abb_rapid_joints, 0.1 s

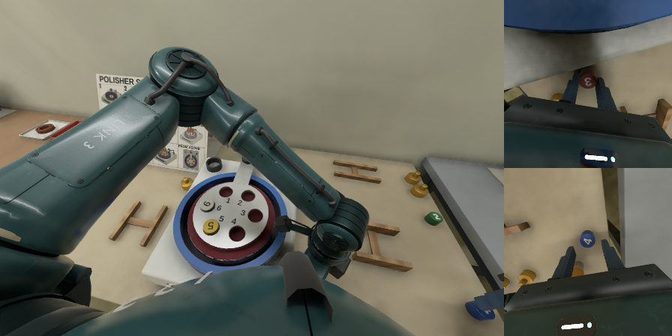R joints 107 107 -117 129 79 -84 -155, 264 -427 841, 0 0 -100, -1 -100 0, 48. L joints 101 -8 -115 107 92 -61 -7, 268 -86 808, 0 -1 -100, 87 -50 0, 30. Torso joints 335. Base. Head 12 45. Camera 109 17 1266, 69 15 -71, 21 -98 0
T_ROB_R: MoveAbsJ [106.9,106.9,-117.2,129.2,79.2,-84.4,-155.3], vmax, fine, tool0;
T_ROB_R: g_MoveTo 48.4;
T_ROB_L: MoveAbsJ [100.6,-8.1,-115.2,107.4,92.4,-61.2,-7.4], vmax, fine, tool0;
T_ROB_L: g_MoveTo 30.3;
Set_torso [335.3];
Set_base [0.0,0.0,0.0];
Set_head [12.0,45.0];

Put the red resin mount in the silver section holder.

T_ROB_L: MoveAbsJ [100.8,-8.0,-115.0,107.6,92.6,-61.4,-7.5], vmax, fine, tool0;
T_ROB_L: g_MoveTo 0.2;
Set_base [-0.1,0.1,0.0];
